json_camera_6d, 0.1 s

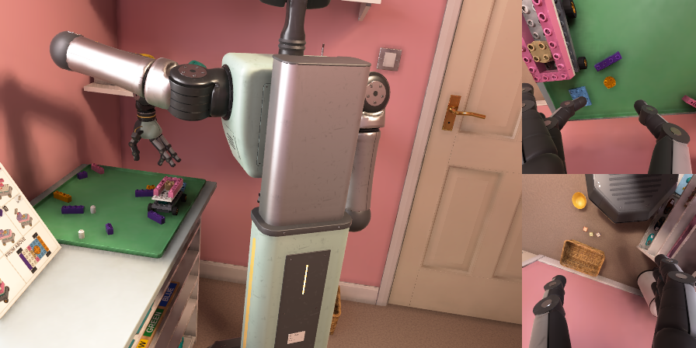R 73 93 1603, -9 92 39, -94 6 -34, 126, tips 0 -75 145, 23 74 147, 0 74 147, -23 74 147. L -383 -52 1538, -6 89 46, -95 -19 24, 71, tips 0 48 145, 23 -102 130, 0 -41 147, -23 -99 132. Base. Camera 716, 9 -92 -39
{"right": {"position": [0.073, 0.093, 1.603], "rotation": [0.333, 0.397, -0.855, -0.939, 0.056, -0.340], "gripper": 0.126, "thumb": [0.000, -0.075, 0.145], "index": [0.023, 0.074, 0.147], "middle": [0.000, 0.074, 0.147], "ring": [-0.023, 0.074, 0.147]}, "left": {"position": [-0.383, -0.052, 1.538], "rotation": [-0.303, 0.421, -0.855, -0.951, -0.193, 0.242], "gripper": 0.071, "thumb": [0.000, 0.048, 0.145], "index": [0.023, -0.102, 0.130], "middle": [0.000, -0.041, 0.147], "ring": [-0.023, -0.099, 0.132]}, "base": [0.000, 0.000, 0.000]}

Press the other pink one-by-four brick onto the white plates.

{"right": {"position": [0.073, 0.093, 1.603], "rotation": [0.333, 0.398, -0.855, -0.939, 0.055, -0.340], "gripper": 0.126, "thumb": [0.000, -0.075, 0.145], "index": [0.023, 0.074, 0.147], "middle": [0.000, 0.074, 0.147], "ring": [-0.023, 0.074, 0.147]}, "left": {"position": [-0.430, -0.067, 1.562], "rotation": [-0.386, 0.424, -0.819, -0.921, -0.228, 0.316], "gripper": 0.070, "thumb": [0.000, 0.046, 0.145], "index": [0.023, -0.103, 0.129], "middle": [0.000, -0.045, 0.147], "ring": [-0.023, -0.102, 0.129]}, "base": [0.000, 0.000, 0.000]}
